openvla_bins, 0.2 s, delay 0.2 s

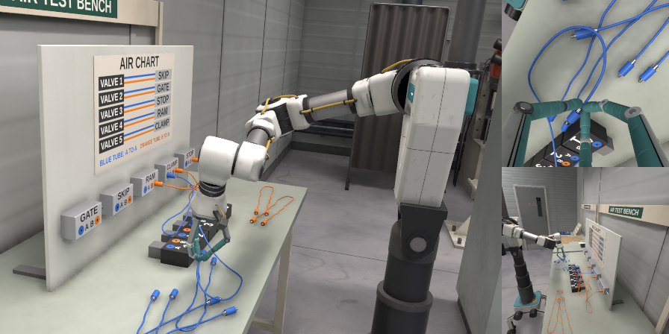R -126 219 1175, -19 83 52, -98 -21 -2, 2, tips 0 -11 199, 0 1 199, -8 5 198. Base. Camera 607, 7 -96 -26

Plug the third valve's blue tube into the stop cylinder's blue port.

128 128 128 128 128 128 1 128 128 128 128 128 128 128 128 128 128 128 128
